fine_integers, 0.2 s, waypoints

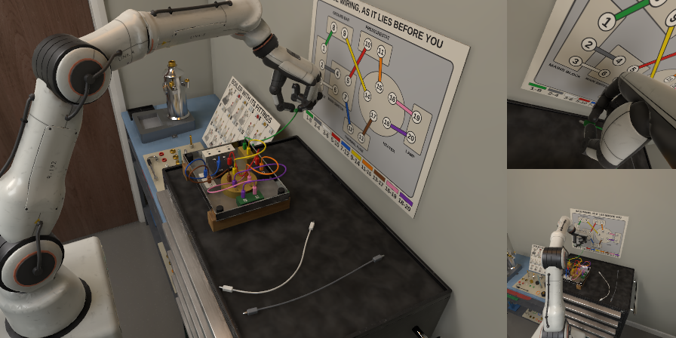R 746 173 202, 0 -8 -100, 91 -41 3, 0, tips 25 53 154, 26 80 157, 10 63 92, -14 60 82, -31 59 74. Base. Camera 238 -651 740, 34 72 -60, 91 -42 0
74562,17292,20191,25816,16772,-658,0,2493,5307,15434,2616,7954,15696,953,6340,9200,-1421,5986,8197,-3068,5858,7438,0,0,0

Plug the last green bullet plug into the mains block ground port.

71462,19076,23656,22124,19156,-2918,0,2555,5674,15303,2639,7461,15503,952,6340,8900,-1421,6055,7999,-3068,5875,7312,-2,-1,-3
